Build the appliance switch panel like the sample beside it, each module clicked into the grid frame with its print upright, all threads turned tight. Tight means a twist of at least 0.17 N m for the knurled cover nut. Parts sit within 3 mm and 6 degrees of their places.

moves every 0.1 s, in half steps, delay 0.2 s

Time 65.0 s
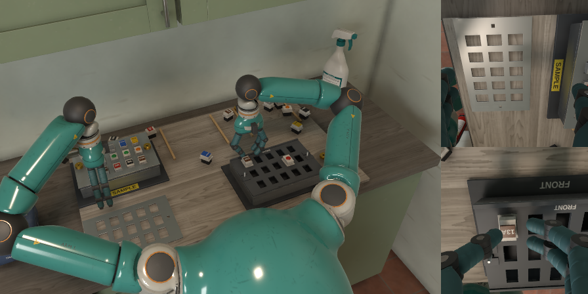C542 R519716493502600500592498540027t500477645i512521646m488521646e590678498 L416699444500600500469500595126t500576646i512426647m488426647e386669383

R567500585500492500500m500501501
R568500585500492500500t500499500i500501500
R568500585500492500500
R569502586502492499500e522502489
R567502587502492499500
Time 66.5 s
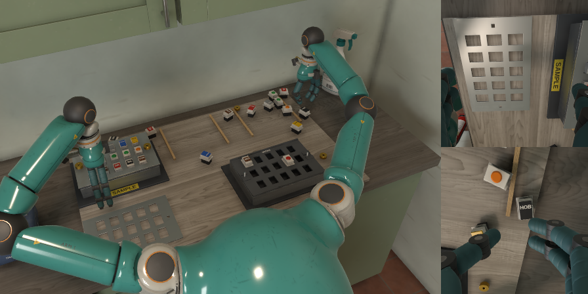C542 R573717563500600499582501558031t500475645i512523646m488523647e597685497 L416699444500600500469500595126t500576646i512426647m488426647e386669383

hold
hold
hold
R494522502500498500500
R493542505500496500500
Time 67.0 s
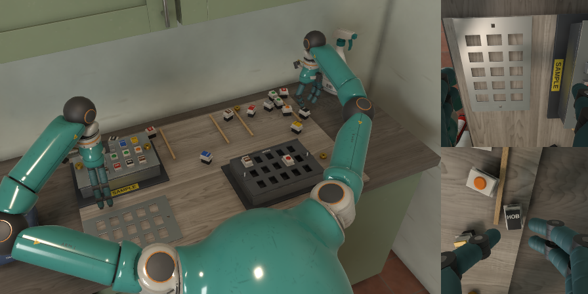C542 R574721564500600500581500559031t500475645i512523646m488523647e598686497 L416698444500600500469500595126t500576646i512426647m488426647e386669383

R495548504500496500500
R497540503t500503500i500496500m500495499
R498522501t500511500i500489500m500489499
R500508500t500503499i500498499m500497499
R500500500t500501500i500498500m500498500
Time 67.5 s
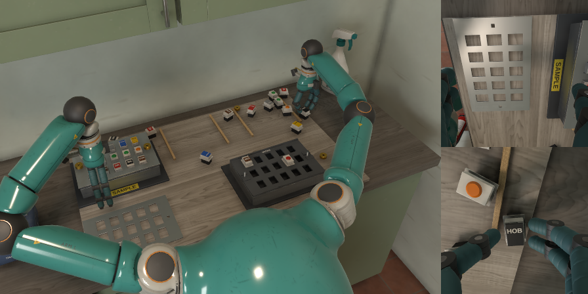C542 R573731565500600500579500561028t500477645i512522646m488521647e600690497 L417699444500600500469500595126t500576646i512426647m488426647e386669383

Rt500502499i500498499m500499499
Rt500508498i500493499m500494499
Rt500513496i500490497m500491497
Rt500512496m500490497
Ri500491497
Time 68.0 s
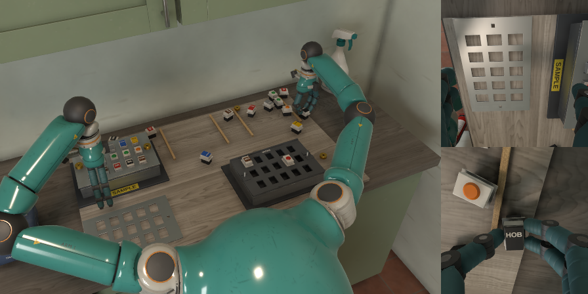C542 R573731565500600500579500561018t500482645i512517646m488517646e600690497 L416699444500600500469500595126t500576646i512426647m488426647e386669383

Rt500511496
R500496500
R499478498
R499456498500502500500
R499430498500514500500
R498416490500532500500
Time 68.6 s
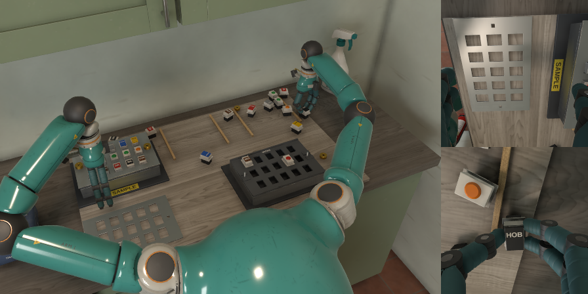C542 R573728565500600500579500561017t500483645i512517646m488517646e599688497 L417699444500600500469500595126t500576646i512426647m488426647e386669383

R495424465500556500500e511460485
R493446440500576500500e546466469
R492472426500586500500e561482465
R490492422498588501500e561498465
R490500426498588501500e553498466
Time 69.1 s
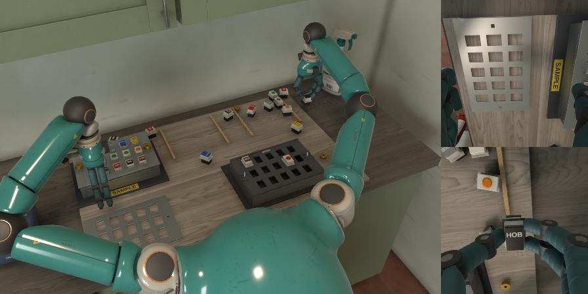C542 R572710555500600501598500517017t500483645i512517646m488517646e605680492 L416699444500600500469500595126t500576646i512426647m488426647e386669383

R491502428498588501500e547496466
R491500428498588501500
R491500430498588501500
R490502433498586501500
R490500433499588503500
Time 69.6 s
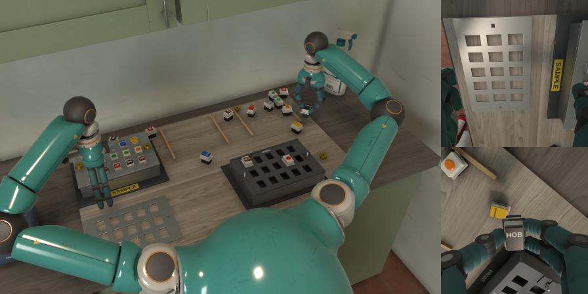C542 R569710535500600501580500440017t500483645i512517646m488517646e617679483 L416698444500600500469500595126t500576646i512426647m488426647e386669383

R490500433499588503500
R490500433498588501500
R490500433496588501500
R490500431496588501500
R491500428498586501500
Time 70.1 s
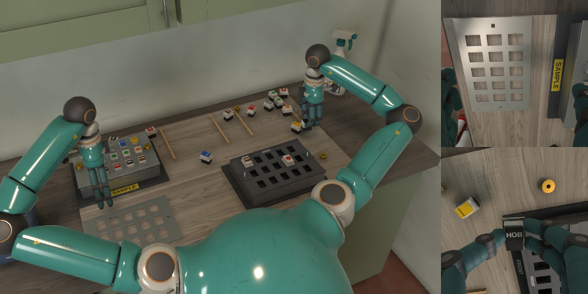C542 R567710516500600501510501400017t500483645i512517646m488517646e625679475 L417698444500600500469500595126t500576646i512426647m488426647e386669383

R490500426498588501500
R488498423498588501500
R489500418498586501500
R488510416496584501500
R490520422497574503500
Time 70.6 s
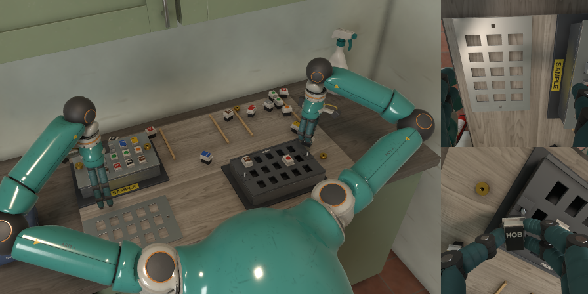C542 R564710496500600501434500425017t500483645i512517646m488517646e630678469 L416699444500600500469500595126t500576646i512426647m488426647e386669383

R493528451498546501500
R496532480498520501500
R499522496
hold
hold
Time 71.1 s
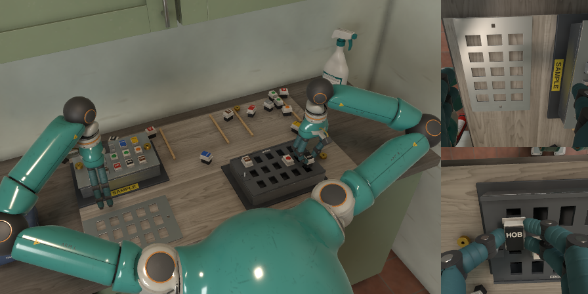C542 R562717482499600500408499461017t500483645i512517646m488517646e633678464 L416699444500600500469500595126t500576646i512426647m488426647e386669383

R500500500
hold
R504502499500498500500
R505502496499496498500
R503502497
R499504498
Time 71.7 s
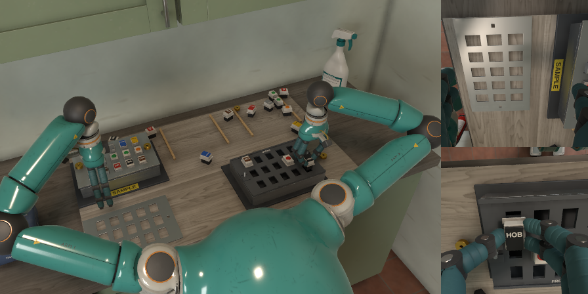C542 R563717481499600500408499460017t500483645i512517646m488517646e633678464 L416699444500600500469500595126t500576646i512426647m488426647e386669383

R500506500
R500508500
R500510500
R500510500
hold
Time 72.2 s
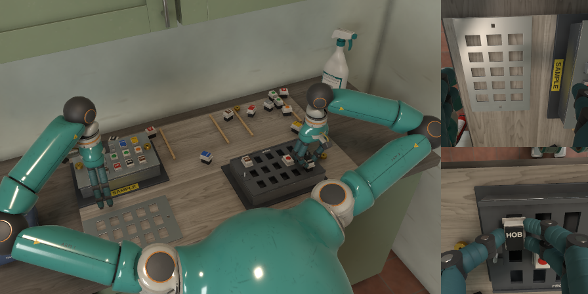C542 R563719481499600500409499460017t500483645i512517646m488517646e633679463 L416698444500600500469500595126t500576646i512426647m488426647e386669383

hold
hold
R500508500t500517493i500485495m500486495
R500518500t500522490i500481493m500482493
R500524500t500523489i500481492
R501530502m500482493
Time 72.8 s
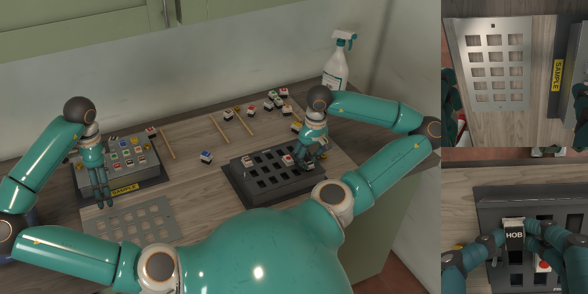C542 R563721481499600500408499460016t500483645i512516646m488516646e634679463 L416698444500600500469500595126t500576646i512426647m488426647e386669383

R503532501
R502536499498500501500i500482493
R502530499
R502528499t500518493i500487496m500487496
R500518500t500506498i500495499m500495499
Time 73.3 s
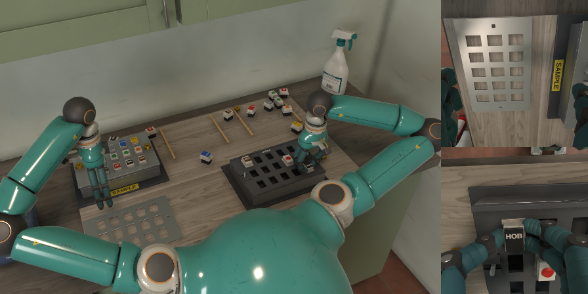C542 R563724481498600500408498460016t500483644i512516645m488516645e635679461 L416698444500600500469500595126t500576646i512426647m488426647e386669383

R502506499t500499500i500501500m500501500
R502498499t500498500i500502500m500502500
R500488500t500497500i500503500m500503500
R501472502t500497500i500502500
R499462509m500502500
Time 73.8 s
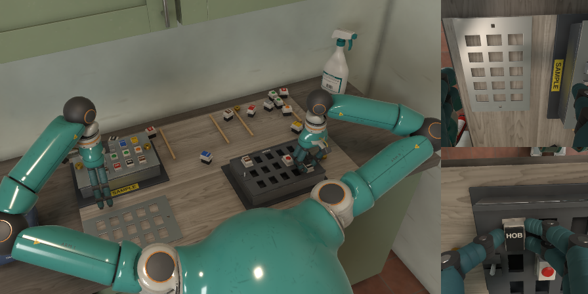C542 R563723481499600499409499460021t500480644i512519645m488519646e634679462 L416699444500600500469500595126t500576646i512426647m488426647e386669383

R501464534500494500500t500498501i500502501m500503501
R502470564500490500500t500498501i500503501m500503501
R502482585500488500500t500498501i500503501
R500494597501486497500m500502500
R502502601501484497500t500499500e472498537
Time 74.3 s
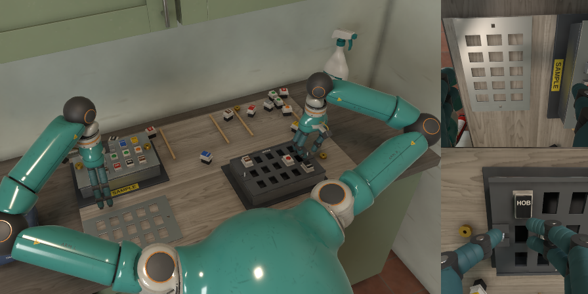C542 R563715494498600499411498454028t500477645i512522646m488522646e630679468 L417698444500600500469500595126t500576646i512426647m488426647e386669383

R502502601502482499500t500499500i500501500m500501500
R501500599502482499500
R501502599502482499500
R502502601502482499500
R501502599502484499500
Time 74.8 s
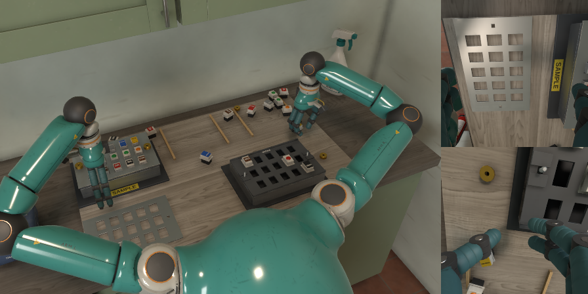C542 R563715521499600499420499440030t500476645i512523646m488523646e621679480 L417698444500600500469500595126t500576646i512426647m488426647e386669383

R501512588504486499500
R501522573504488499500
R501530545502492499500
R501532519502496499500
R501520504502498499500
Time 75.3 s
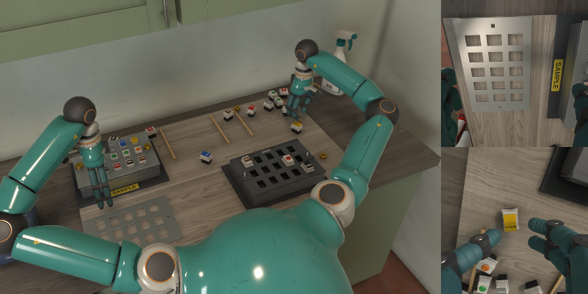C542 R563718541500600499427499431030t500476645i512523646m488523646e612681488 L416698444500600500469500595126t500576646i512426647m488426647e386669383

hold
hold
R500522500
R500542500
R502546499
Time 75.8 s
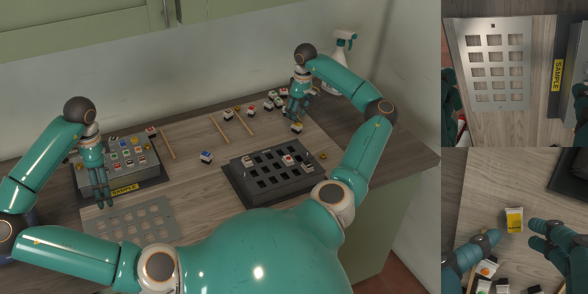C542 R563722542500600500428500430030t500476645i512523646m488523646e611682489 L416698444500600500469500595126t500576646i512426647m488426647e386669383

R502540499501500502500t500503500i500496500m500496500
R500524500t500511500i500489500m500489500
R500508500t500503499i500498499m500498499
Rt500501500i500498500m500498500
Rt500503499i500498499m500498499
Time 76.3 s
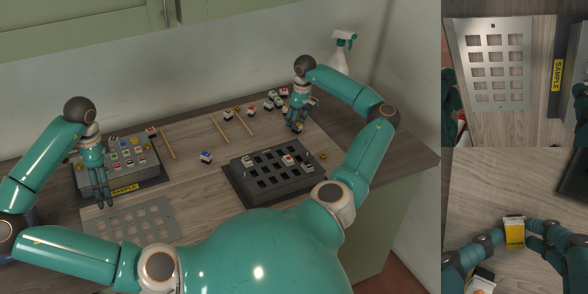C542 R564731542499600500428500431020t500481645i512518647m488518647e614685488 L417698444500600500469500595126t500576646i512426647m488426647e386669383

Rt500509498i500493499m500493499
Rt500513496i500490497m500490497
Ri500490497m500490497
Rt500512496i500490497m500490497
hold
R500496500
R500480500t500512495
R499460498
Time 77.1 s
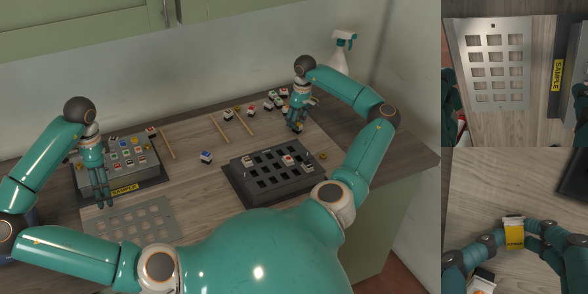C542 R564731542499600500428500431017t500483645i512517646m488517646e614685488 L416699444500600500469500595126t500576646i512426647m488426647e386669383

R499434498500492500500
R495418493500478500500e484472502
R484422470500456500500
R471438445499434498500
R465466428501424497500
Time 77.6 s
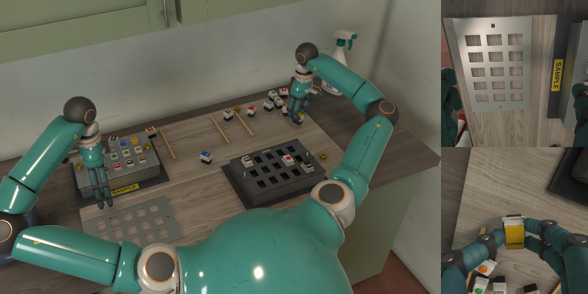C542 R563716541499600500437500422017t500483645i512517647m488517646e611680488 L417699444500600500469500595126t500576646i512426647m488426647e386669383

R462490421500420500500
R459500419498418501500
R460502421500418500500
R461500425500418500500
R462500427497418499500e496490500
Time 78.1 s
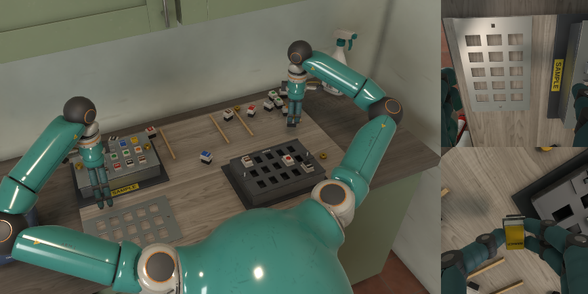C542 R553710521500600501505501400017t500483645i512517647m488517647e613679486 L417698444500600500469500595126t500576646i512426647m488426647e386669383

R463500429497418499500e491492504
R463500429498418501500e488496507
R462500427498418501500
R461500425498418501500
R461500423497418499500
